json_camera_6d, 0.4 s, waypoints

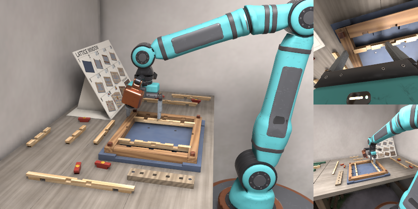R -50 36 1165, -2 95 32, 98 8 -17, 110. Camera 1264, 4 -95 -32
{"arm": {"position": [-0.050, 0.036, 1.165], "rotation": [0.186, -0.309, 0.933, 0.982, 0.076, -0.171], "gripper": 0.110}}

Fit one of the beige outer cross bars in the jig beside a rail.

{"arm": {"position": [-0.019, -0.020, 1.241], "rotation": [0.610, -0.234, 0.757, 0.793, 0.191, -0.579], "gripper": 0.070}}
